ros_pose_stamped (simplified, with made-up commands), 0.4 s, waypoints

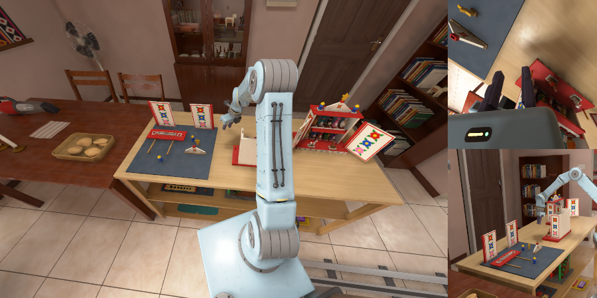R 618 -79 162, 16 24 -96, 38 -91 -16, 32. Base. Head -19 49. Camera 13 159 710, 62 -21 -76, -32 -95 0
pose: {position: {x: 0.6178, y: -0.0795, z: 0.1625}, orientation: {x: -0.972, y: -0.187, z: -0.101, w: 0.103}}
gripper: {position: 0.0320}
base: {forward: 0.0000, left: 0.0000, turn_left: 0.000}
head: {pan: -0.331, tilt: 0.857}

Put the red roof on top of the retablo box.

pose: {position: {x: 0.7030, y: 0.0390, z: 0.1237}, orientation: {x: -0.909, y: -0.329, z: -0.204, w: 0.153}}
gripper: {position: 0.0326}
base: {forward: -0.0001, left: -0.0001, turn_left: 0.000}
